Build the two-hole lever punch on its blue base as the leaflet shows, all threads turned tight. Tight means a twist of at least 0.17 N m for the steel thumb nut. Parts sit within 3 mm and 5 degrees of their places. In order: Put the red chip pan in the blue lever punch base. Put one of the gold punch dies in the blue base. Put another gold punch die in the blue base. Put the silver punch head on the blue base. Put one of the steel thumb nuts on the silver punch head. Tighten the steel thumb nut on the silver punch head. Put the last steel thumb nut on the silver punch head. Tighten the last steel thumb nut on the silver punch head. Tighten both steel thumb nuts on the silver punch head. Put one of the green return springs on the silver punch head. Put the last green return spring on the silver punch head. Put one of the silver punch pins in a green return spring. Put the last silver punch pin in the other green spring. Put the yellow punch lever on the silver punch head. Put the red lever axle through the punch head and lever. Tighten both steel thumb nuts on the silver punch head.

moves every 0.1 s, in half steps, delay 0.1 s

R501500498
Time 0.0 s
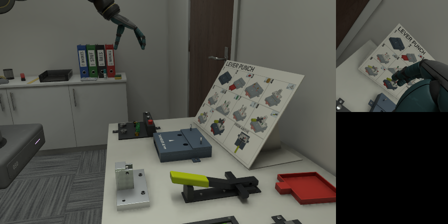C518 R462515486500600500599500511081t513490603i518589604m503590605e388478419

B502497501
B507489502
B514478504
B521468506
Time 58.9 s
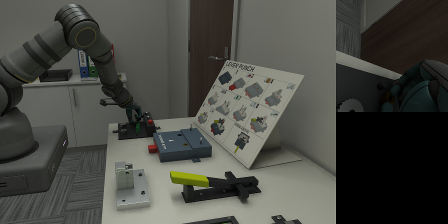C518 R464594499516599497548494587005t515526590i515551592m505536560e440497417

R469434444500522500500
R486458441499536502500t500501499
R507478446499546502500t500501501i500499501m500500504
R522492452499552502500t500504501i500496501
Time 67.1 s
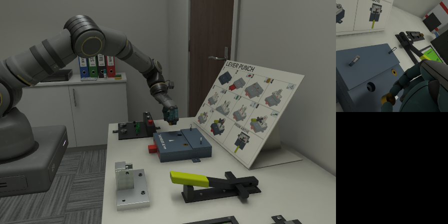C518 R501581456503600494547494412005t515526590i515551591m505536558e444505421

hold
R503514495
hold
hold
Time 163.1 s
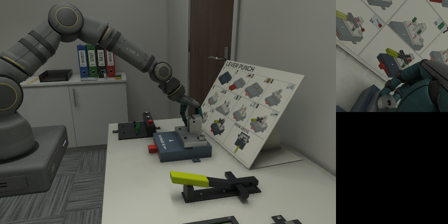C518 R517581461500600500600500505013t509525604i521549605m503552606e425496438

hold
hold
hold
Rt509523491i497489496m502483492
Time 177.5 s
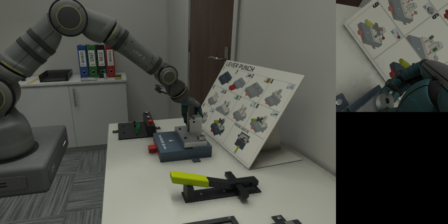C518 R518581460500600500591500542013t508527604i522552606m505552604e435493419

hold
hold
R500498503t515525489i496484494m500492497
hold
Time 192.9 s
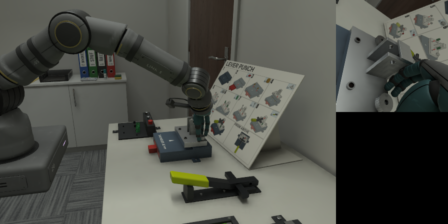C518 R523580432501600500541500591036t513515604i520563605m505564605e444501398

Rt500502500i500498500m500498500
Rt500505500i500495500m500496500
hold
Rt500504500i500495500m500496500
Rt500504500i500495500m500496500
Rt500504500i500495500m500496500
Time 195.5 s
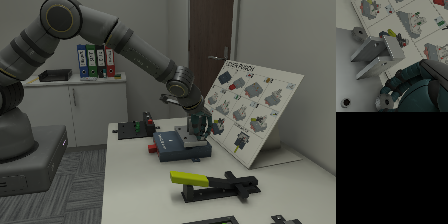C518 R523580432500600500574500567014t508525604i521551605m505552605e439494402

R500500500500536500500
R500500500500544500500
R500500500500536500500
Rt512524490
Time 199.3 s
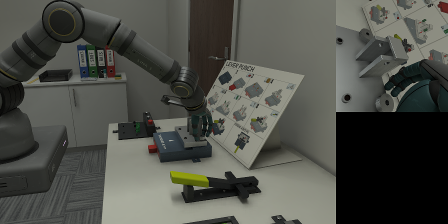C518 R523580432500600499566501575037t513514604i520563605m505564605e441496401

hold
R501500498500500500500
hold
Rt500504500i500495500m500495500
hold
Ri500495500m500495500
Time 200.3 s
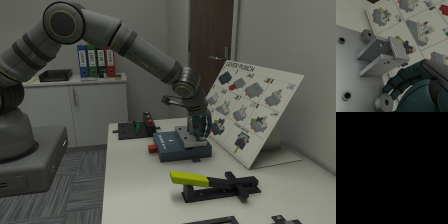C518 R523580432500600500563500578026t513519604i520557605m505557605e441496401

Rt500503500i500495500m500495500
Rt500503500i500498500m500495500
R498500499t499500500m500499499
Rt501509498i499494498m500496498
Rt502518494i498490496m499492495
Rt503524492i498487495m499488495
Rm499489495
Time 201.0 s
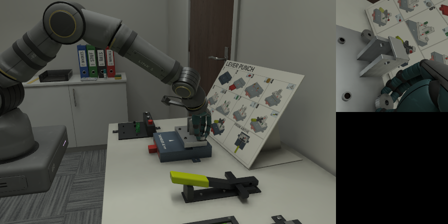C518 R523580432500600500563500578017t513523604i520552605m505552605e441496401

R498498499500512500500i497486495m500488495
R500498500500534500500
R500498500500556500500t503522492
R498498499500570500500
R498498499500564500500
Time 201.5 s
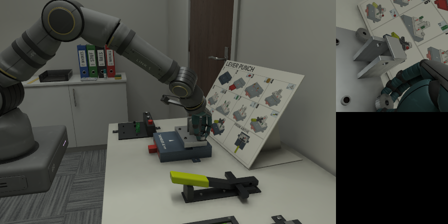C518 R523580432500600500570500572015t511523604i520551605m506551605e439494402

Rt508523492i498488496
R500498497498522499500
hold
Rt512523492m498486494
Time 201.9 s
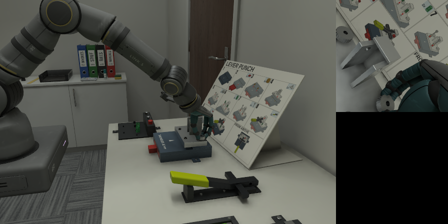C518 R523580432500600500588500547015t506524603i520550605m507552605e436491408

hold
Rt510518495i498492497m498489496
Rt504506499i499497499m499496499
Rt500499500i500501500m501500500
Ri500501500m501501500
Rt500498500i500502500m501502499
Rt500498500i500502500m500502499
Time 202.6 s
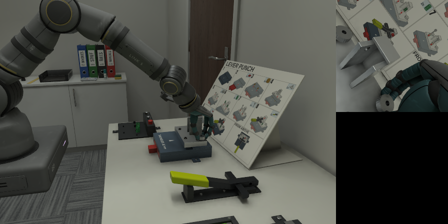C518 R523580432500600499589500546019t506522604i520552606m507555606e436491409

Rt501494500i500507500m500506499
Rt503492500i500513499m499510499
Rt505494501i499511500m499508500
Ri500506499
Rt503500500i500501500m499501500
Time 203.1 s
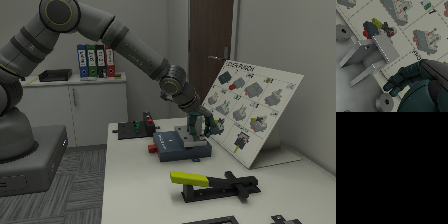C518 R523580432500600499589500546035t509515604i520563605m507563605e436491409

Ri500499500
Rt501501500
Rt501500500
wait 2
R500464500
R500428500
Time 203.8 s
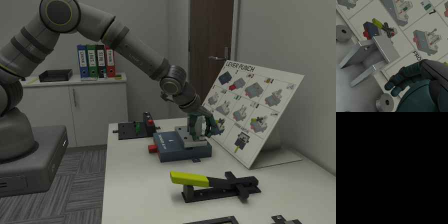C518 R523580432500600499589500546036t512515604i520564605m506564605e436491409

R500386503
R499368509500498500500
R493372534502492501500
R485388566502484501500
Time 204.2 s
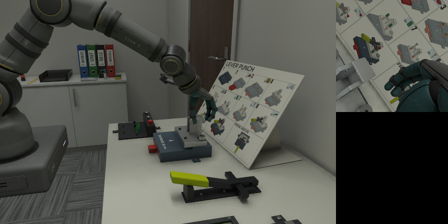C518 R523564433500600499589500546036t512515604i520564605m506564605e431487410

R477430601502474501500
R474474624500468500500
R474526626500468500500
R477566611500472500500
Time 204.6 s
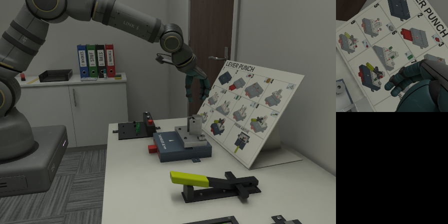C518 R520553448500600500582500557036t512515604i520564605m506564605e427484413

R483598576500482500500
R490612542
R497606515500496500500
R499586502
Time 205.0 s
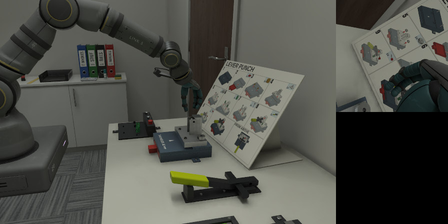C518 R517568460500600499576500565036t512515604i520564605m506564605e431489417

R500554500
hold
hold
hold
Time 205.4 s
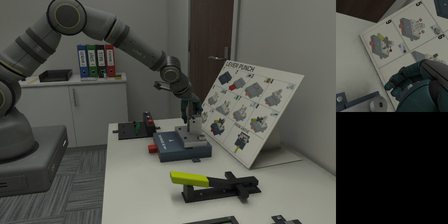C518 R517577460500600499575500566036t512515604i520564605m506564605e435492417

hold
R501506498
R501514498502500501500
R503520500
R503522500503500500500
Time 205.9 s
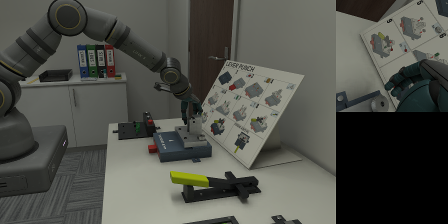C518 R517578460500600499575500566036t512515604i520564605m506564605e435493417

hold
hold
R501502498
hold
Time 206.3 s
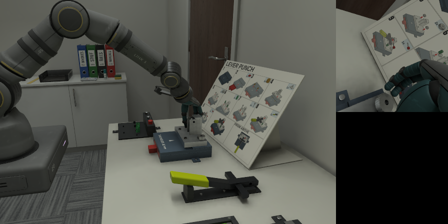C518 R518580460500600500575499566036t512515604i520564605m506564605e437494417

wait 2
Rt500505500i500495500m500496500
hold
Ri500495500m500496500
Rt500504500i500495500m500496500
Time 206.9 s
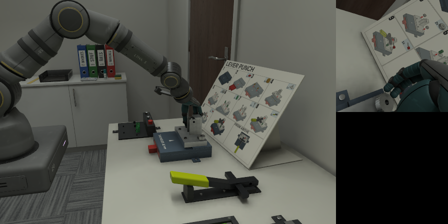C518 R518580460500600500575499566030t512518604i520560605m506561605e437494417

Rt500503500i500495500m500496500
Rt500503500i500495500m500496500
Rt500504500i500495500m500496500
Rt500499500i500495500m500496500
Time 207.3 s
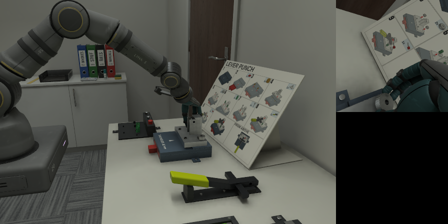C518 R518580460500600500575499566022t512521604i520554605m506556605e437494417

Ri500498500m500496500
Ri500500499m500496501
Rm500495500
Rt501505499i499496499m500499499
Rt501514497i499492498m499495497
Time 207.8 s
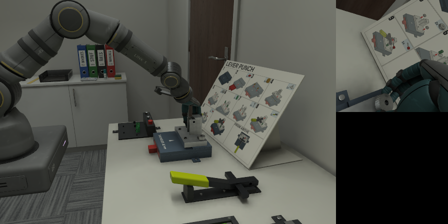C518 R518580461500600500575499566020t512520604i520553605m506552606e437494417

Rt502521494i498488497m499492495
R498500499500512500500t502518495i499490497m499492496
R498500499499534502500i498490497m500492497
R498500499500544500500
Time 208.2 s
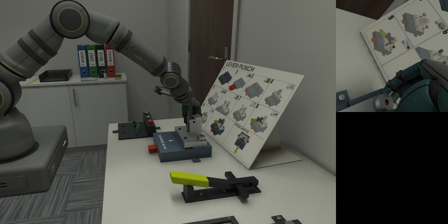C518 R518580460500600500576499565016t512523604i520551605m505552604e437494417

R500498500500536500500t504517495i498489497
Rt505520494i498488496m499490496
Rt505522492i498488495m499488494
Rt504520493i498489496m499489495
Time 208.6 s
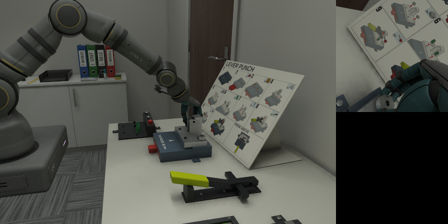C518 R518580461500600501587500549015t512523604i520550605m505552605e433493423

Rt503517494i498491496m500491496
R501500496500502500500t503521493i498489496m500489496
R501500496500514500500t504523492m499488495
R500500497500526500500
R500498497500526500500i497488495
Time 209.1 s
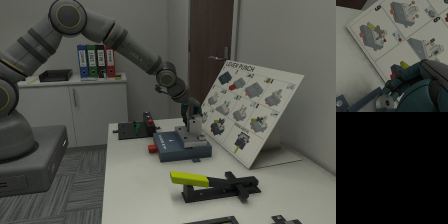C518 R518580461500600501588500548015t512523604i521550605m506552605e433493424

hold
hold
hold
hold
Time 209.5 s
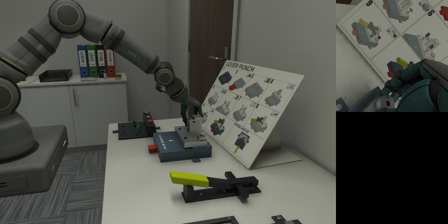C518 R518580461500600501593500538014t511524604i521549605m504553605e430493428

hold
R501500496500514500500
R501500496500526500500
R501498496500526500500
hold
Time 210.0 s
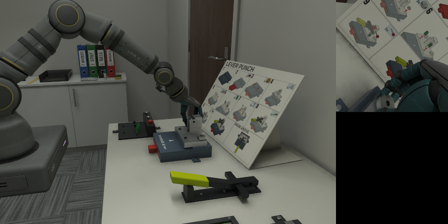C518 R518580461500600501594500533014t511524604i521549605m504552605e429494430

hold
hold
Rt507522491i496488495
hold
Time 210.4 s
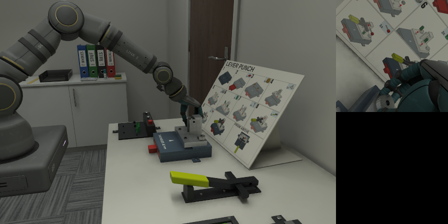C518 R518580461500600501597500526014t510524604i522549605m504552605e428494434

R501500496500508500500
R501500496500520500500
R501498496500526500500
hold
R501498496500512500500
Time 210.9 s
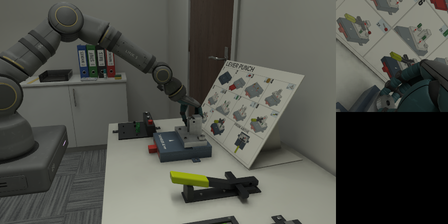C518 R518580461500600501598500519014t510524603i521549605m504552605e426495437

hold
hold
Rt509522492i496487494
R501498496500504500500
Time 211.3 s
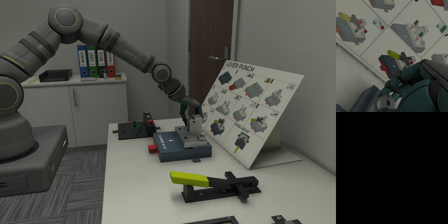C518 R518580461500600501599500514013t510525603i521549605m504552605e425496439

R501500496499514502500
R502498494499526502500e480526542
R502498494500526500500
hold
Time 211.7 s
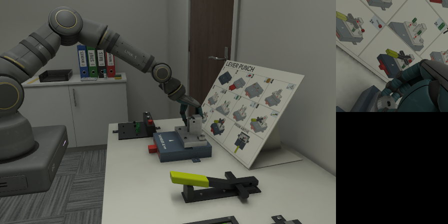C518 R518580461500600501600500507014t510524604i519549605m504553606e424498441

hold
hold
hold
R500500493499516502500
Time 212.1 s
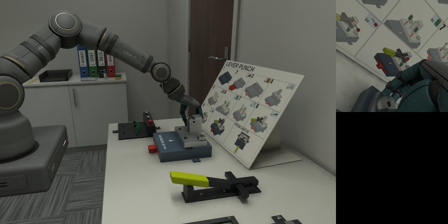C518 R518580461500600501600500502014t510524604i519549605m504553606e422500444

R500498493499526502500
R500498493499526502500
R500498493500518500500t511523492i498488495m501486494
Rt509523491i498487495m501484492
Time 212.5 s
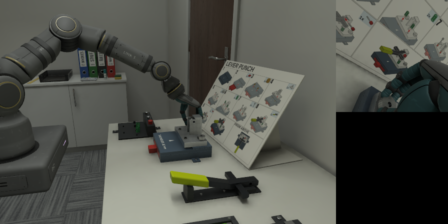C518 R518580462500600501600500493011t515526603i519547604m504553606e421502447

Rt501520492m500483492
hold
Rt495517493i498491496m498486494
Rt494510496i499494498m500489495
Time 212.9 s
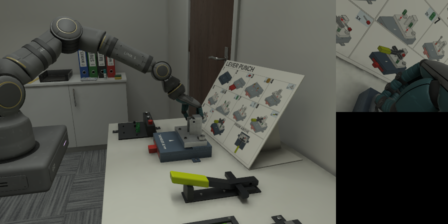C518 R518581462500600501600500490001t522535601i519545604m505552605e420503449

Rt494498501i500504501m500498498
Rt492485503i501513501m501508499
Rt491480503i502517501m500511500
Rt490479503i501517501m500511500
Rt490484500i500510500m500507500
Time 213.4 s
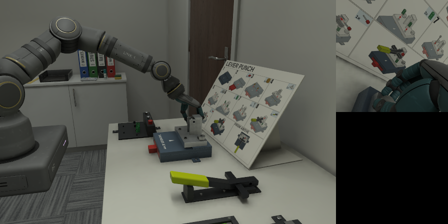C518 R518580461500600501599500490012t521529603i520552605m505556605e420503449

Rt496495500i499503500m500502500
Rt500501500
hold
hold
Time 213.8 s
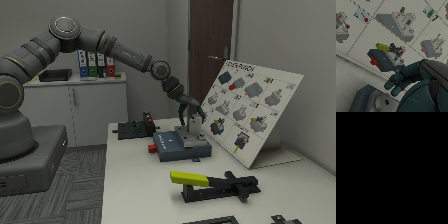C518 R518580461500600501599500490039t511512604i520564605m505564605e420503448

R501466498
R500430497
R502396494500496500500
R501388488500490500500
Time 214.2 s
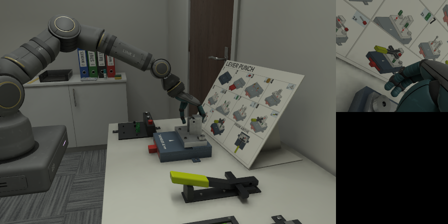C518 R518577461500600501599500490036t513515605i520564605m505564605e419502448

R503406478500476500500
R506434467500464500500
R507464459500454500500
R510482455500448500500
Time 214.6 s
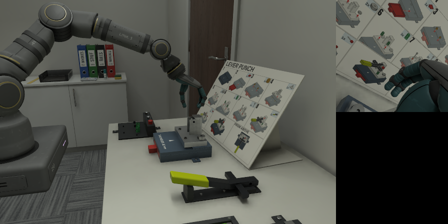C518 R518562458500600501600500499036t513515605i520564605m505564605e418493441

R510490455500448500500
R510494455500446500500
R510496455500448500500
R509498457501446498500
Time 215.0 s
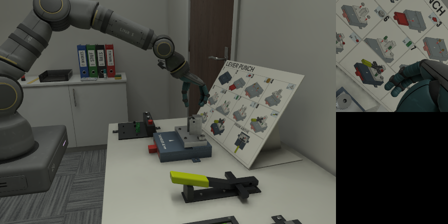C518 R519559451500600500596500527036t513515605i520564605m505564605e422487429

R509498457501446498500e531498443
R509498457501446498500
R510498455500446500500
R510500455500448500500
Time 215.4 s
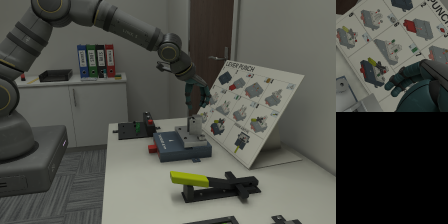C518 R521559445500600500585500553036t513515605i520564605m505564605e427486419

R508500454500448500500
R507504456500448500500
R509512457502448501500
R509526457502450501500
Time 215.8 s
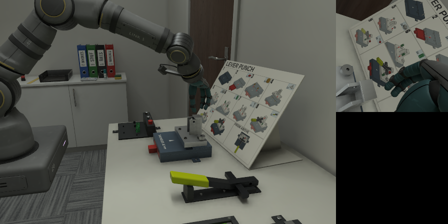C518 R522559438500600500567500574036t513515605i520564605m505564605e432488413

R507556466502460501500
R503582478501474498500
R500590490
R501580496
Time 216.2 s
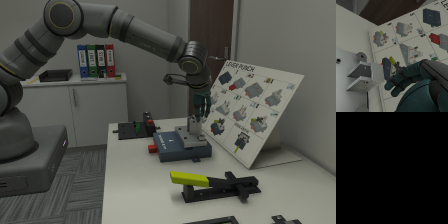C518 R523566433500600501547500588036t513515605i520564605m505564605e439495408

R500552500500498500500
hold
hold
hold
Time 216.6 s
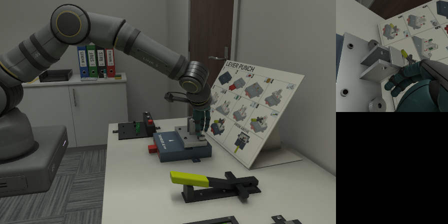C518 R523577432500600501545499589036t513515605i520563605m505564605e442498407

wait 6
R500506500i500501500
R500512500
R500520500
R500520500499502502500
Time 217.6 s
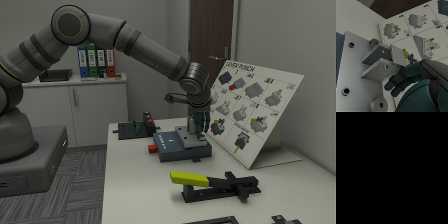C518 R523577432500600501545499589036t513515605i520563605m505564605e443499407

R500516500
hold
hold
hold
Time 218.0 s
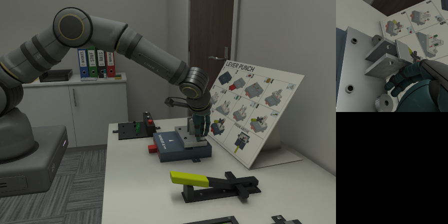C518 R523580432500600500546500589036t513515605i520564605m505564605e443500407

hold
Rt500505500i500495500m500495500
hold
Rt500505500i500495500m500495500
Rt500505500i500495500m500495500
